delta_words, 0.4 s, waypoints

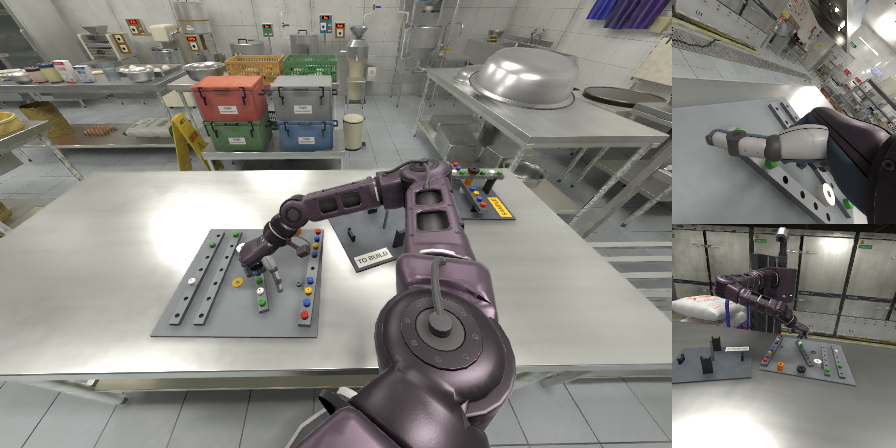R -193 478 308, -15 99 -7, -90 -17 -40, 11, tips 80 1 79, 16 25 76, 4 24 65, -8 31 49, -18 32 45. Base. Head -52 44. Camera 535, 0 70 72, 100 0 0

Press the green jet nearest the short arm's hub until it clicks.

R down 16 near 3 tipnear 2 tipleft 6 close 7t518512473i500501490m500506492r500500500l500500500 B500500500
